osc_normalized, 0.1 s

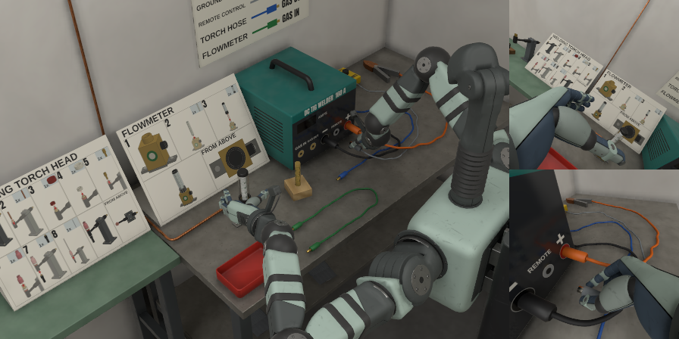R 551 -360 60, 71 10 -69, -13 -95 -27, 6, tips 9 25 105, 13 50 107, 6 37 54, -8 35 48. L 491 202 296, 51 -83 -23, -83 -54 13, 81, tips 13 10 103, 18 -89 104, 3 -89 105, -11 -90 102. Base. Camera -298 1012 1322, 52 -56 -65, -76 -65 -6

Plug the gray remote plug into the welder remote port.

[-0.052, 0.021, -0.004, -0.018, -0.007, 0.111, 1.00, -0.007, 0.004, -0.002, -0.002, -0.010, -0.007, 0.000, 0.000, 0.000, 0.000, 0.000, 0.000, 0.000, 0.000, 0.000, 0.000, 0.000, 0.000, -1.00, 0.000, 0.000, 0.000, 0.000, 0.000, 0.000, 0.000, 0.000, 0.000, 0.000, 0.000, 0.000, 0.000, 0.000, 0.000]
